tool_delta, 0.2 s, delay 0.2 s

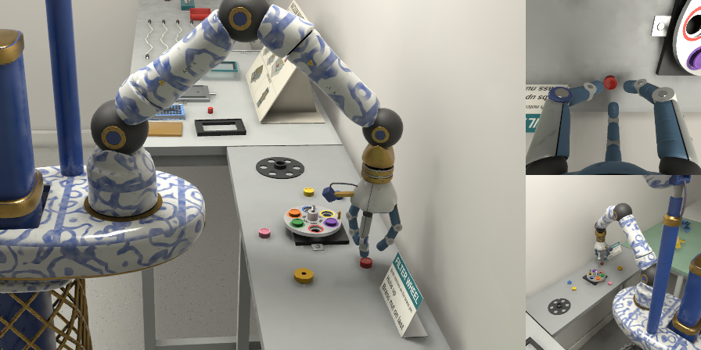R 241 770 1273, 0 100 0, 39 0 92, 35, tips 0 -26 146, 22 13 146, -22 13 146. Base. Camera 817, 2 44 90, 100 -4 0

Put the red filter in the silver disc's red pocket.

R499498504500499500501i499500500m501500500 B500500500
